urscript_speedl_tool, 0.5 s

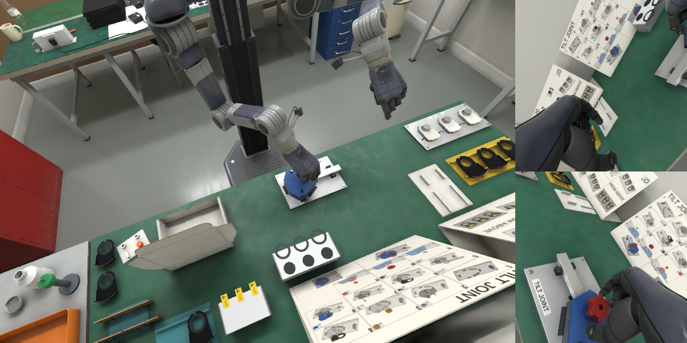R 82 702 403, -1 100 0, 80 1 -60, 29, tips 15 17 124, 15 77 126, 6 44 74, -10 41 66, -21 39 59. L 327 571 544, 34 94 5, -15 0 99, 32, tips 15 -15 124, 15 -79 125, 6 -44 74, -10 -40 66, -21 -39 60. Base. Camera 778, -10 85 51, 99 11 0

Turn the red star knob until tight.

speedl(in_tool([0.001, 0.000, 0.001, -0.02, -0.01, -1.97]), a=5) # right
rq_move(179) # right
set_thumb([0.000, 0.000, 0.000]) # right
set_index([0.000, 0.000, 0.000]) # right
set_middle([0.000, 0.000, 0.000]) # right
set_ring([0.000, 0.000, 0.000]) # right
set_little([0.000, 0.000, 0.000]) # right
speedl(in_tool([0.000, 0.000, 0.000, 0.00, 0.00, 0.00]), a=5) # left
rq_move(172) # left
set_thumb([0.000, 0.000, 0.000]) # left
set_index([0.000, 0.000, 0.000]) # left
set_middle([0.000, 0.000, 0.000]) # left
set_ring([0.000, 0.000, 0.000]) # left
set_little([0.000, 0.000, 0.000]) # left
set_base([0.000, 0.000, 0.000])
